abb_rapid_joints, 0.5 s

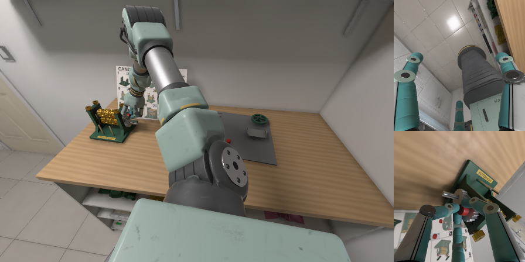R joints -46 134 -30 77 29 36 86, 483 -645 115, 46 1 -89, 89 0 46, 11, tips 0 -9 142, 16 4 145, -16 4 145. L joints 129 10 -94 76 -99 128 -68, 452 11 433, 0 0 -100, 0 -100 0, 142, tips 0 82 147, 71 -41 147, -71 -41 147. Torso joints 402. Base. Head -80 42. Camera 40 -85 583, 13 -73 -67, -98 -18 0
T_ROB_R: MoveAbsJ [-46.2,134.1,-29.8,77.2,28.5,35.6,86.2], vmax, fine, tool0;
T_ROB_R: g_MoveTo 11.4;
T_ROB_R: Set_thumb [0.0,-8.5,142.4];
T_ROB_R: Set_index [16.1,3.6,145.4];
T_ROB_R: Set_middle [-15.6,3.6,145.5];
T_ROB_L: MoveAbsJ [128.9,10.4,-93.5,75.8,-99.4,128.3,-67.7], vmax, fine, tool0;
T_ROB_L: g_MoveTo 142.1;
T_ROB_L: Set_thumb [0.0,82.0,146.6];
T_ROB_L: Set_index [71.1,-41.0,146.5];
T_ROB_L: Set_middle [-71.1,-41.0,146.5];
Set_torso [401.6];
Set_base [0.0,0.0,0.0];
Set_head [-79.9,42.1];

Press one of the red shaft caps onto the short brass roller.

T_ROB_R: MoveAbsJ [-49.4,135.1,-28.3,73.9,28.5,37.4,87.6], vmax, fine, tool0;
T_ROB_R: g_MoveTo 0.0;
T_ROB_R: Set_thumb [0.0,-7.8,142.3];
T_ROB_R: Set_index [3.9,1.8,140.4];
T_ROB_R: Set_middle [-4.0,2.5,140.4];
T_ROB_L: MoveAbsJ [128.8,10.2,-93.8,75.2,-99.4,128.3,-68.2], vmax, fine, tool0;
Set_base [-0.2,0.0,0.0];
Set_head [-79.8,42.1];
